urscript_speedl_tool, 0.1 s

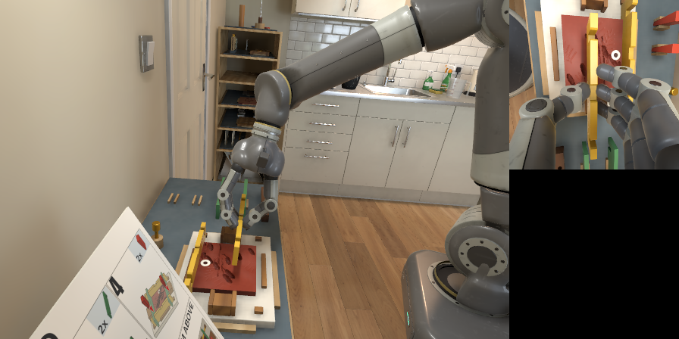R 0 369 584, -21 93 -30, -98 -20 7, 4, tips 0 -16 176, 30 11 178, 0 11 178, -30 11 178. Base. Camera 488, 3 40 92, 100 -8 0

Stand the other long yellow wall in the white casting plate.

speedl(in_tool([0.127, -0.145, 0.083, 0.00, 0.00, 0.00]), a=5)
rq_move(255)
set_thumb([0.000, 0.000, 0.000])
set_index([0.000, 0.000, 0.000])
set_middle([0.000, 0.000, 0.000])
set_ring([0.000, 0.000, 0.000])
set_base([0.000, 0.000, 0.00])
